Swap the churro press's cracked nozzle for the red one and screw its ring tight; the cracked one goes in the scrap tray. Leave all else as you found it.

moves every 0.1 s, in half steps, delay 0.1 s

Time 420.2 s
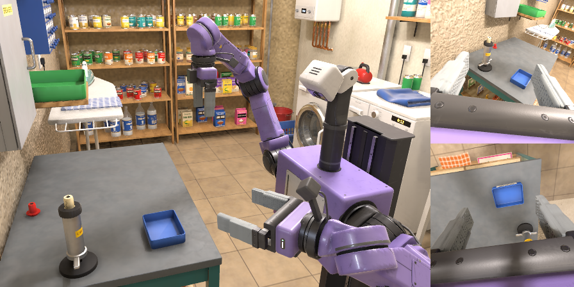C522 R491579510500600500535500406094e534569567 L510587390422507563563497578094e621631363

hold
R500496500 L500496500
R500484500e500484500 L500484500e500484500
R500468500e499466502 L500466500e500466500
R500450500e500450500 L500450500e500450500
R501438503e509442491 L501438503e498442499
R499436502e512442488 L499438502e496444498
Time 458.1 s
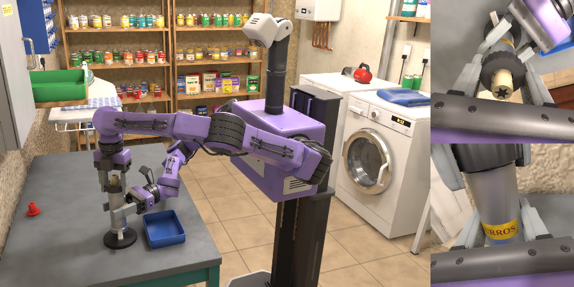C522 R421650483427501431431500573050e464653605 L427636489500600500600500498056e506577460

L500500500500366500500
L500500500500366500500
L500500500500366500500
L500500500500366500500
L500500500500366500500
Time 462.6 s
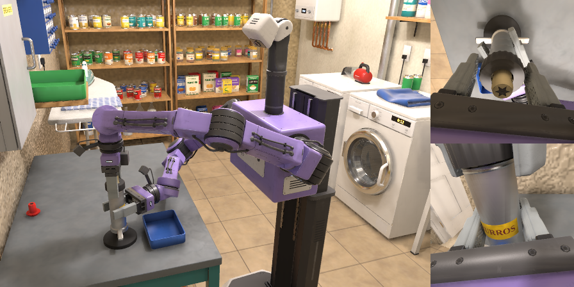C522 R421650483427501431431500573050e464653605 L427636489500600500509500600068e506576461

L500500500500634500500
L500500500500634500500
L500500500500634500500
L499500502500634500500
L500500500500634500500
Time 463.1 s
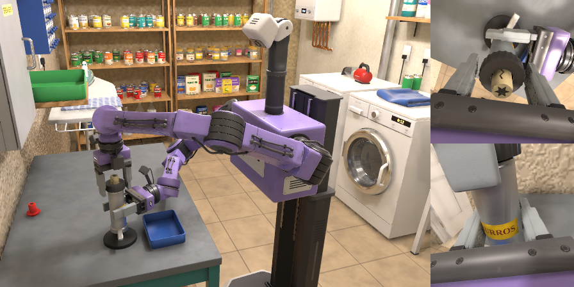C522 R421650483427501431431500573050e464653605 L427636489500600500590500543068e506577461

L500500500500632500500
L500500500500626500500
L500500500500588500500e501496503
hold
hold
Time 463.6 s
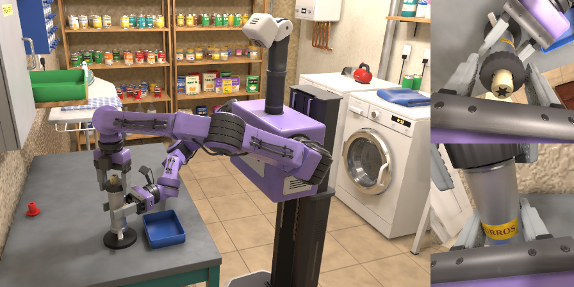C522 R421650483427501431431500573050e464653605 L426636489500600500594500466068e506577460

hold
L500500500500500500500
hold
L500500500500500500460
L500500500500500500460
L500500500500500500460
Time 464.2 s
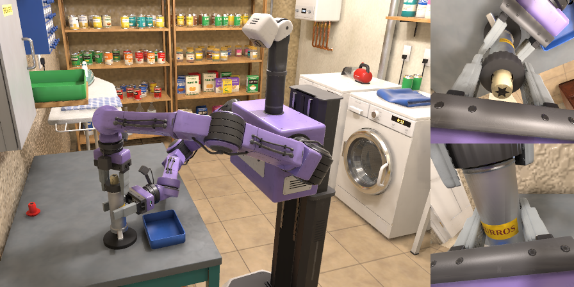C522 R421650483427501431431500573050e464653605 L426636489500600500594500465056e506577461

L500500500500500500490
L500500500500492500490
L500498500500454500490
L500498500500410500500
L500498500500378500500
L500498500500368500500
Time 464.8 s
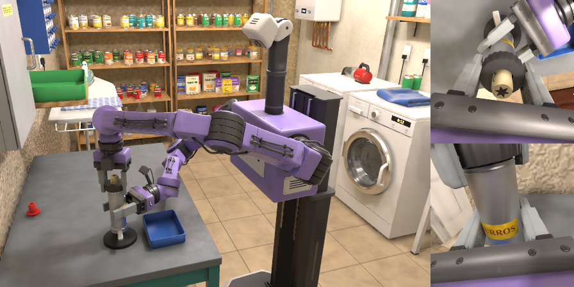C522 R421650483427501431431500573050e464653605 L426636489500600500600500508056e506577461

L500498500500366500500
L500498500500366500500
L500498500500366500500
L500498500500366500500
L500498500500366500500
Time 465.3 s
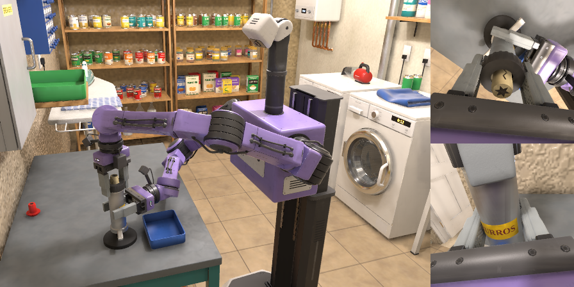C522 R421650483427501431431500573050e464653605 L426636489500600500544500590056e506577461

L500498500500366500500e503490508
L500498500500366500500
L500498500500366500500
L500498500500366500500
L500498500500366500500
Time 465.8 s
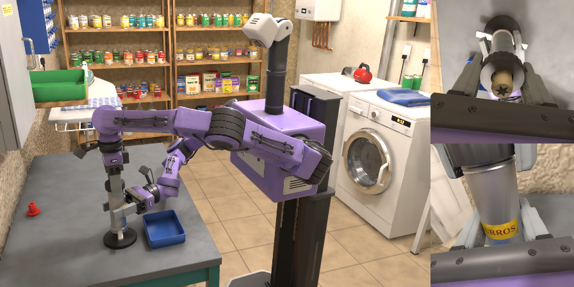C522 R421650483427501431431500573050e464653605 L426635489500600500445500583056e506575462

L500498500500366500500
L500498500500366500500
L500498500500368500500
L500498500500368500500
L500498500500366500500
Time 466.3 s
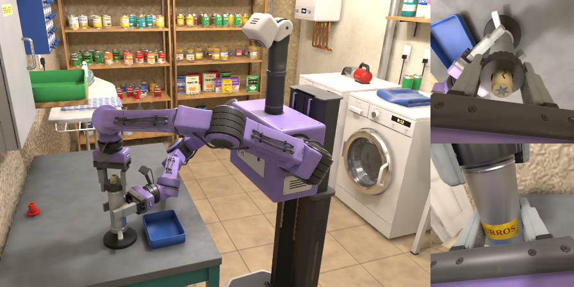C522 R421650483427501431431500573050e464653605 L426635489500600500400500496056e506575463

L500498500500366500500
L499498502500366500500e503488513
L499498502500366500500
L500498500500366500500
L500498500500374500500
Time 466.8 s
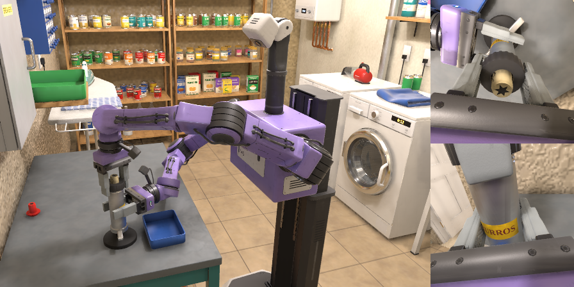C522 R421650483427501431431500573050e464653605 L426635489500600500453500412056e507573465

L502492501500412500500
L500484500500456500500
L500478500
L500478500
L502486501
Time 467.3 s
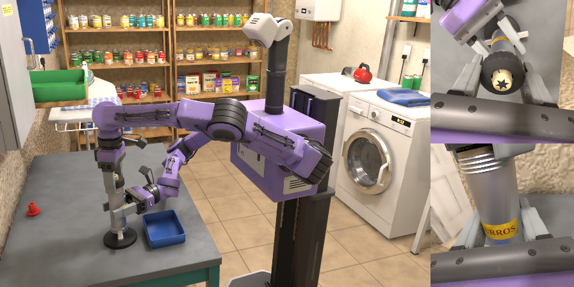C522 R421650483427501431431500573050e464653605 L426632489500600500490500400056e507571466

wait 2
L500500500
hold
R500500500499500502516 L500496500
L500474500
L503450495499502502500
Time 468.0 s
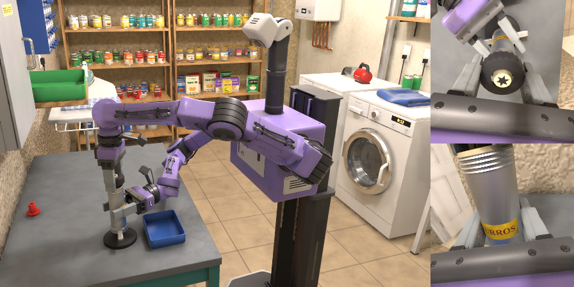C522 R421650483427500431431500573065e464653605 L426631489500600500490500401056e508571466

R500500500 L513436469496510507500
R500500500501500498500 L527436440493520514500
R501494498506502492500 L538452414490528520500
R501488498513502487500 L545470404488530523500
R502480501520500478500 L545484404488532523500
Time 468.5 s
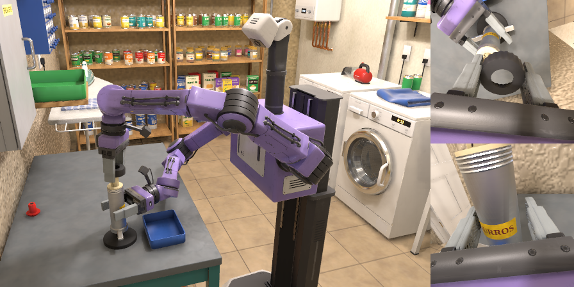C522 R421650483427503432432500573066e462651604 L431619478490599497478494403056e519561455

R501480503527500473500 L545488409490532524500
R503476504529500468500 L540490419489528522500
R505474503533500465500 L535492430491524518500
R505472503533500465500e468438475 L525494445494518513500
R505472503533500465500 L518496460496514509500
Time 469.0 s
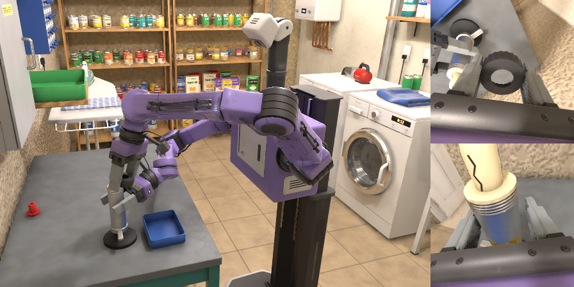C522 R421645484431533436432500573066e455638602 L440616459472596493459482411056e537558439

R506474505533500465500 L510498476497508505500
R506472505533500465500
R508472506533498465500
R505470507530500466500
R507470508530500466500
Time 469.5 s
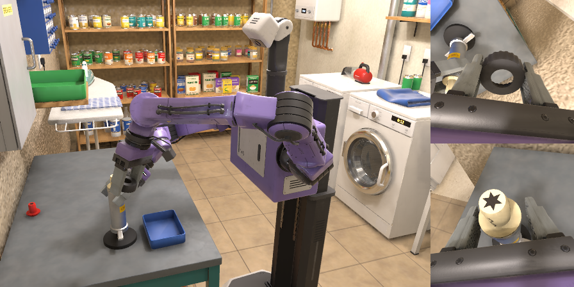C522 R423639485444564448432500573066e450624594 L442616455469595493455479413056e540559437

R508468506530500466500
R510468507532500467500 L502498501
R510470507531500469500
R507472508528500471500
R505476507524500474500
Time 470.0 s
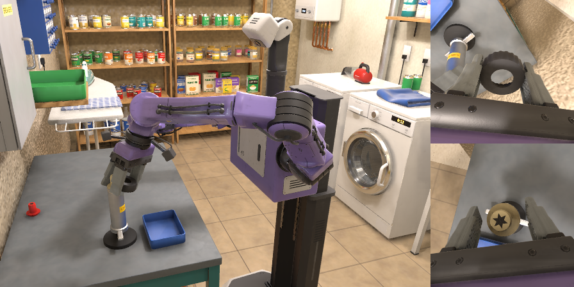C522 R424632486463586466432500573066e449609584 L442616455469595493456479413056e540559437

R504480506519500480500
R504484504514500485500
R504490502 L500500500
hold
hold
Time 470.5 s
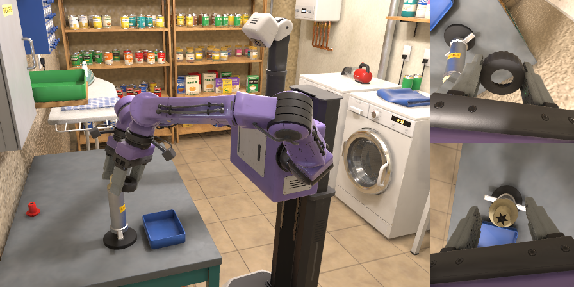C522 R425628487475594476432500573066e450603579 L442616455469595493456479413056e540559437

hold
R500500500500500500460
R500500500500500500460
R500500500500500500460
R500500500500500500474
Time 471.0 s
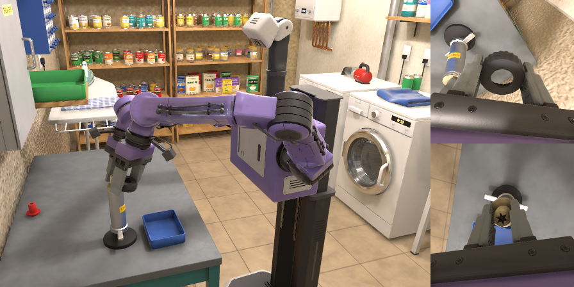C522 R425629487475594476432500573023e450603579 L442616455469595493456479413056e540559437

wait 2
R502488501
R502468501
R516450503500496500500
R544442511500490500500
R573462520500484500500e497490521
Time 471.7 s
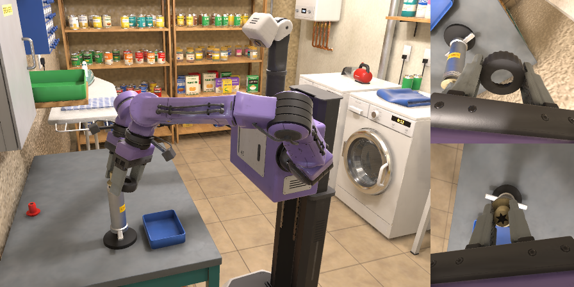C522 R427623488475594476431500572023e450599579 L442616455469595493456479413056e540559437

R592498525500480500500
R591544527501480498500
R582578523501482498500
R569600518501484498500
R559610516501486498500
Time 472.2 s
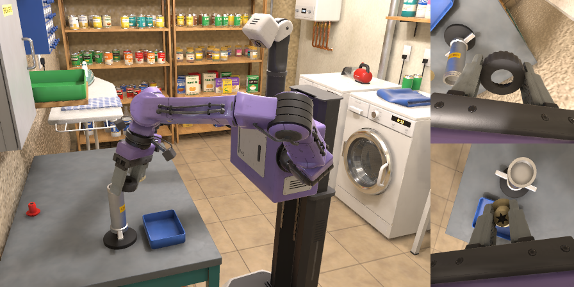C522 R445628493478594473421500562023e449607587 L442616455469595493456479413056e540559437

R553612515501488498500
R547610514501490498500
R543600512500490500500e507566517
R534590508500492500500
R526572506500494500500
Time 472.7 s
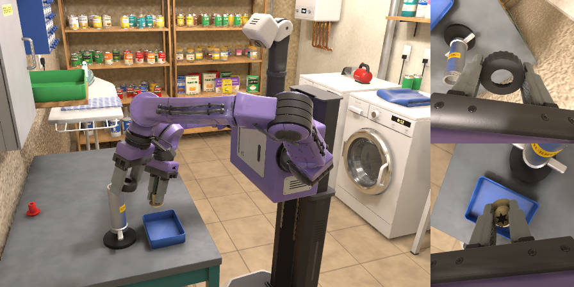C522 R456652496481594471416500554023e449622591 L442616455469595493456479413056e540559437

R516558503
R510538503
R504520502
hold
hold
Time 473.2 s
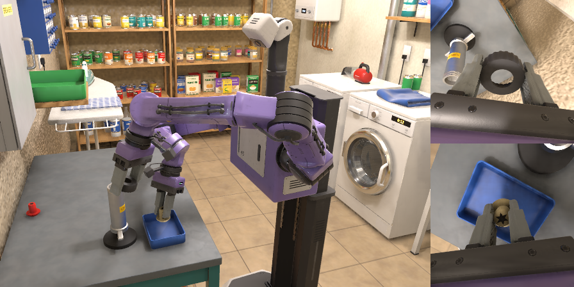C522 R459662496482594471415500553023e450626593 L442616455469595493456479413056e540559437

hold
R498516499
R498536499
R498550499
R498550499
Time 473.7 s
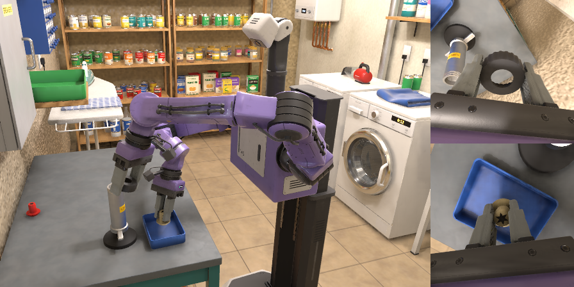C522 R459667496482594471415500553023e451628593 L442616455469595493456479413056e540559437

R500542500
R500532500
hold
R500506500
hold
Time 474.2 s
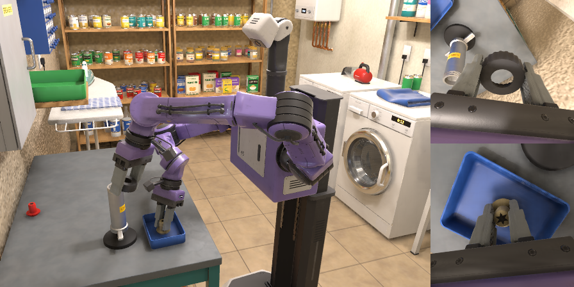C522 R458673496482594471415500553023e452632594 L442616455469595493456479413056e540559437

hold
R502502501500500500531
hold
hold
hold
R500486500
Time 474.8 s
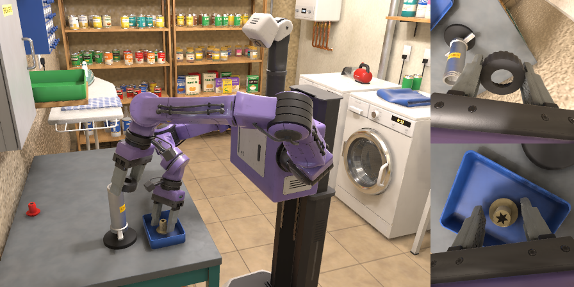C522 R459674496482594471415500553054e452632594 L442616455469595493456479413056e540559437

R500462500
R487436505499500502500
R467420513496504504500e489466517
R437428529491510509500e493474537
R410452542488514514500
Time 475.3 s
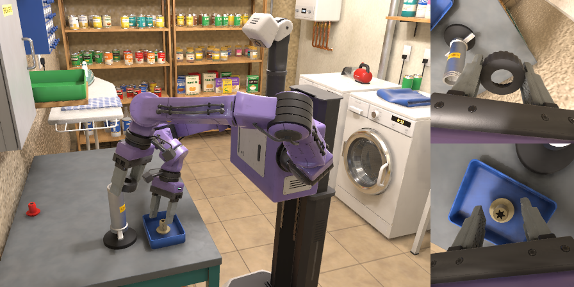C522 R455663497480593470416499554054e450626596 L442616455469595493456479413056e540559437

R389478552488516516500
R381494555485518517500
R379500556484518519500
R378500553484518519500
R377500551484518519500
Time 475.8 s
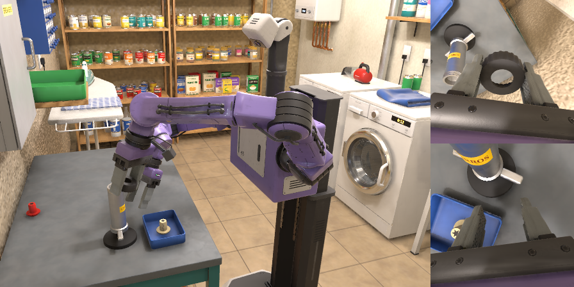C522 R431658509464586463424496564054e452627613 L442616455469595493456479413056e540559437

R375500545484520519500e518518545
R373500540483520521500e517520533
R371500535483518521500e513520520
R370498529485518522500e509518509
R370498523483518521500
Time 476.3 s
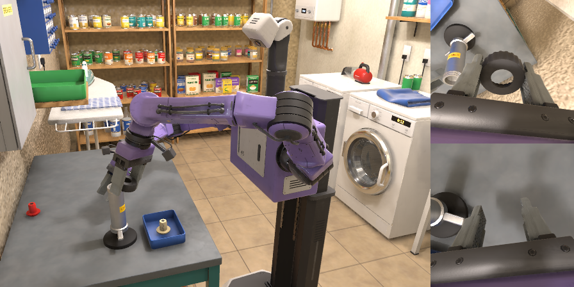C522 R402658518447575460434494575054e455630620 L442616455469595493456479413056e540559437

R369498516483520521500
R368500510484520519500
R366498505484518519500
R367498499483518521500e493520443
R370498496483518521500e493520432
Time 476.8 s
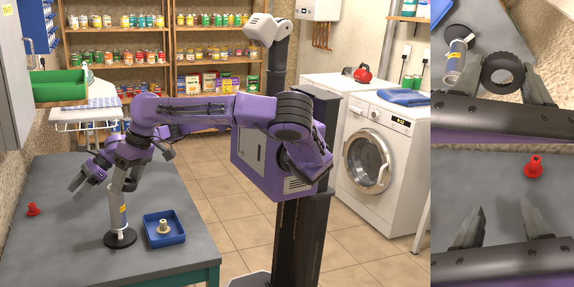C522 R372658521432561460447495585054e454634612 L442616455469595493456479413056e540559437

R376500494484518519500e492514420
R385500494485516517500e493504419
R398502494488514516500e493496419
R419506496491512513500e494488430
R442510496493510510500e496484445
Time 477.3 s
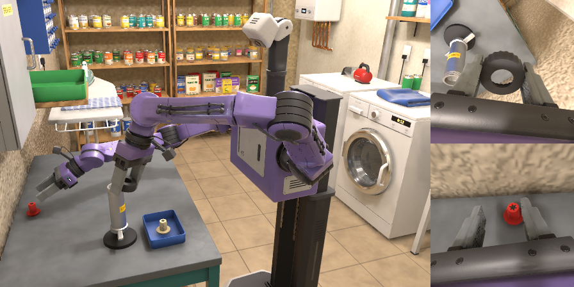C522 R346659521420547464458499591054e453634595 L442616455469595493456479413056e540559437

R466510497495506506500
R484506497
hold
R499500497499500502500
R501500498
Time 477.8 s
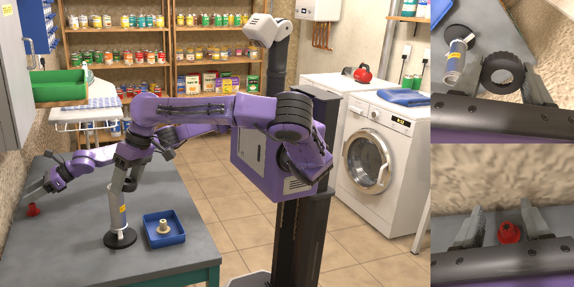C522 R340660521417544465461500592054e452633590 L442616455469595493456479413056e540559437

hold
hold
R497524501
R497546501
R497560501
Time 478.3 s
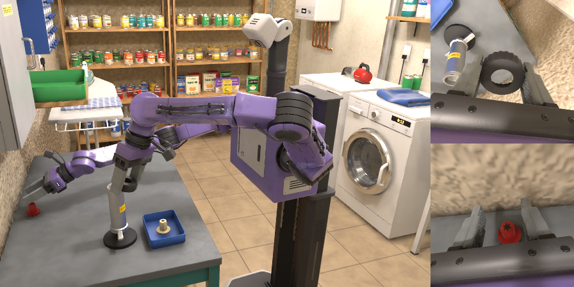C522 R339662521417543465461500592054e453634589 L442616455469595493456479413056e540559437

R497552501
R500534500
hold
hold
hold
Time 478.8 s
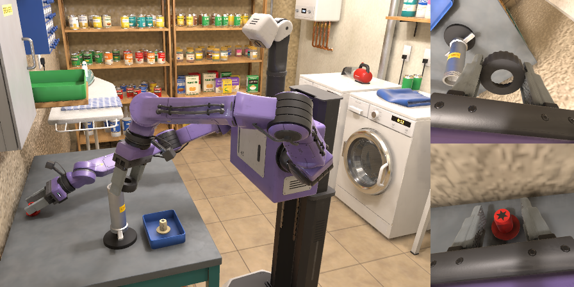C522 R339671521417543465461500592054e454635586 L442616455469595493456479413056e540559437

R500500500500500500460
R500498500500500500460
R500498500500500500460
R500498500500500500490
R500496500500500500490
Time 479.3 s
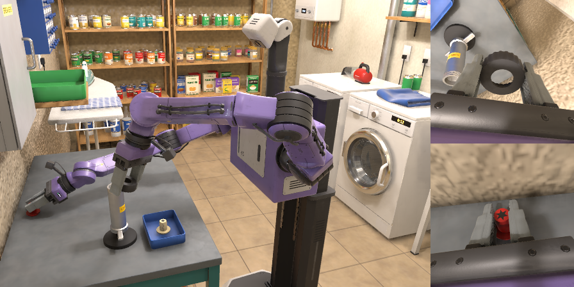C522 R339671521417543465461500592023e454635586 L442616455469595493456479413056e540559437

R503476499500500500490
R509452495
R531426486500496500500
R558414477500492500500
R583412467500490500500
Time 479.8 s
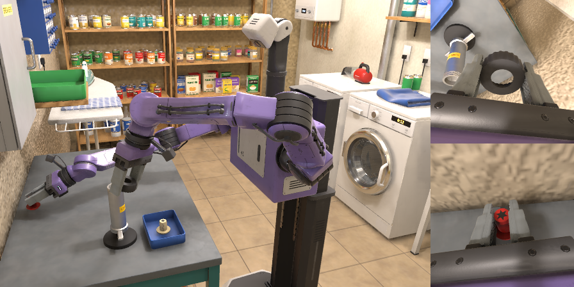C522 R344660518417543464460500592023e453634594 L442616455469595493456479413056e540559437

R596418463500488500500e499496560
R602422457500488500500
R604422456501486498500
R604422456501486498500
R606422457501486498500
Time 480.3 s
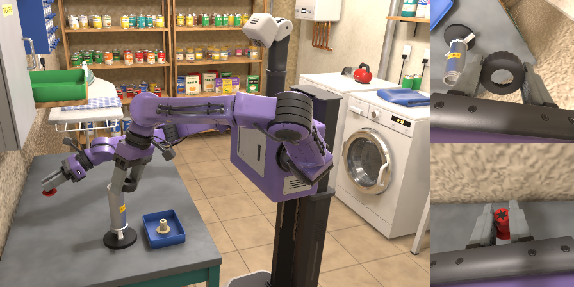C522 R366642510421543456451500587023e452631605 L442616455469595493456479413056e540559437

R606424457500486500500
R607424455500488500500e494478504
R607426455500488500500
R610428454501486498500
R612432453500486500500
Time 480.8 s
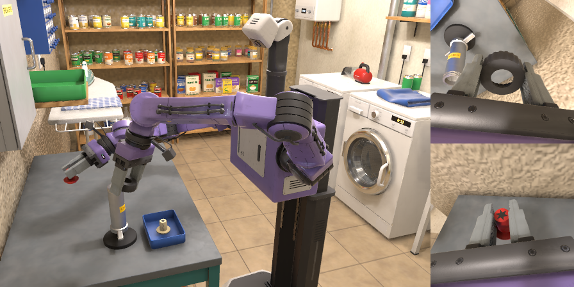C522 R390625500426543449443500582023e451626606 L442616455469595493456479413056e540559437

R615438452500486500500
R618452451500486500500
R616464450501484498500
R606486457501486498500e497496470
R590506462501488498500e499506475
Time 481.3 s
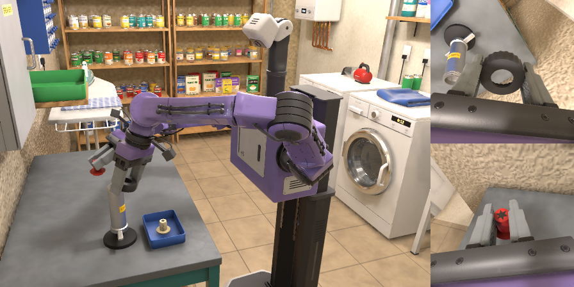C522 R415615490432543441434500576022e449620601 L442616455469595493456479413056e540559437

R563524476500492500500
R539532484
R519524494
hold
hold
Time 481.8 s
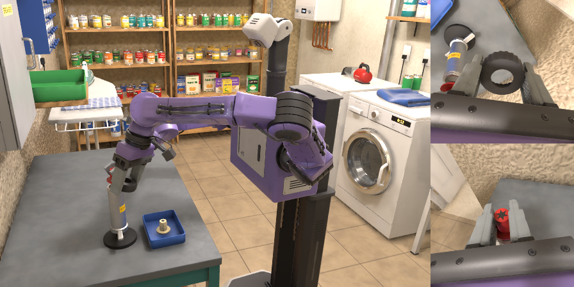C522 R424620486434543439432500573023e449622599 L442616455469595493456479413056e540559437

R500500500
hold
R500502500
R500506500
R500514500
R499518502
R499520502
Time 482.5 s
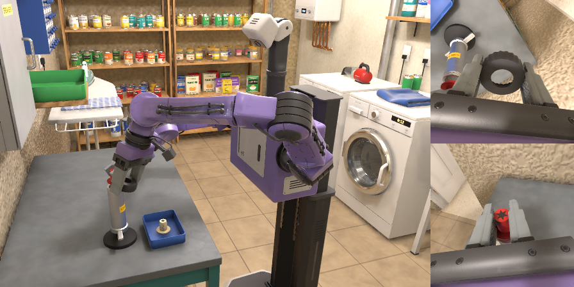C522 R424622486434543439432500573023e450623599 L442616455469595493456479413056e540559437

R499518502
R502518501
R502512501
R502508501
hold
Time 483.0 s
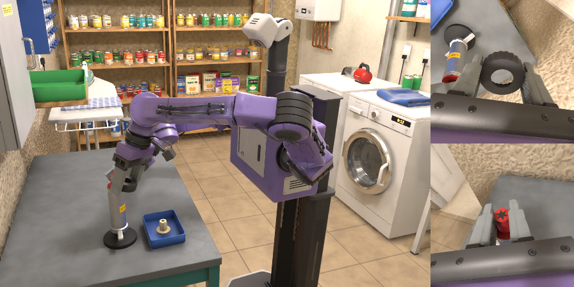C522 R424625486434543438432500573022e450625600 L442616455469595493456479413056e540559437

hold
R500502500501500498540 L492502516502494496500
R500504500500500500540 L483504534504488491500
R496516498495500506526 L473506556505480485500
R493534496488500512500 L467508571507476481500
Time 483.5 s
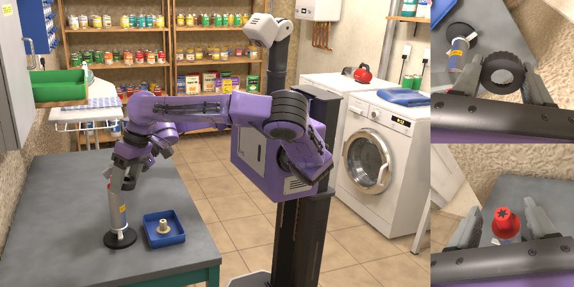C522 R424626486433542438432500573062e450626600 L439617460474596493460483410056e535559441

R492554494481500520500 L462508582508474479500
R491566491476500526500 L459508587510472480500
R491574491474500530500e537584520 L460508585510472480500
R491574491472500529500e541586516 L465508581510474480500
R495568493476500526500e541576511 L470506570509478482500
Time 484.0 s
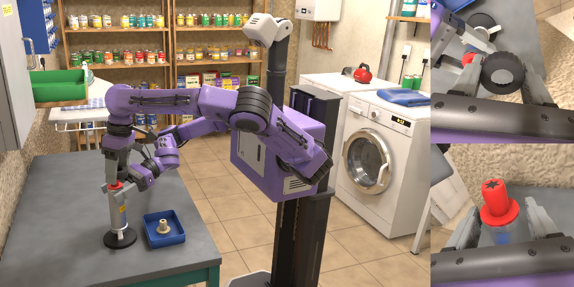C522 R421640484428518433432500573066e456641604 L431618478491600496479494402056e517562458

R496560494480498523500e537562507 L474506561507480486500
R498546495484498519500 L480504546505484489500
R497534496487500513500 L485504535504488493500
R499520497492500507500 L490502520
L496502509501496498500
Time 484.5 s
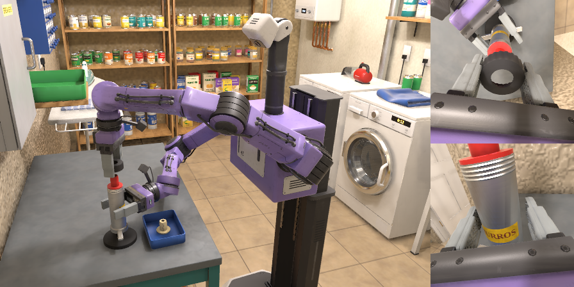C522 R421650483427501432432500573066e462651605 L426619489500600500490500401056e508568469

hold
hold
hold
R500500500500500500460 L500516500
R500500500500500500460 L501532498
R500500500500500500460 L503548499
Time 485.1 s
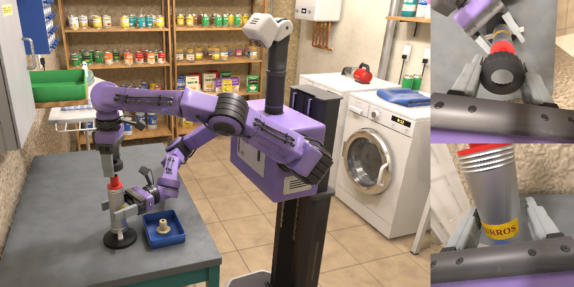C522 R421650483427500432432500573051e463651605 L426621489500600500491500400056e508569469

R500500500500500500490 L501550498
R500500500500500500490 L500544500
R500500500500500500490 L500534500
L500520500
L502510501
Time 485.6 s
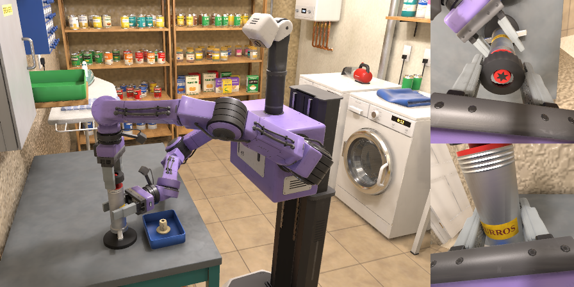C522 R421650483427500432432500573050e463651605 L426630489500600500490500400056e507571466

hold
hold
hold
L500506500
L498512499
L498516499
